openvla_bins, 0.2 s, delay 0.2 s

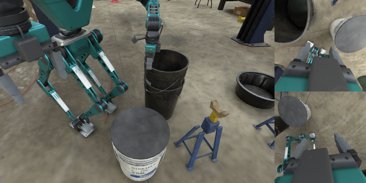R -220 -17 340, -1 74 67, -55 56 -62, 94. L 71 -155 819, -1 74 67, -20 65 -73, 68. Camera 1036, 1 -74 -67

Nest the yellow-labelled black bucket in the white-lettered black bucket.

128 128 128 128 128 128 255 128 128 128 128 128 128 193
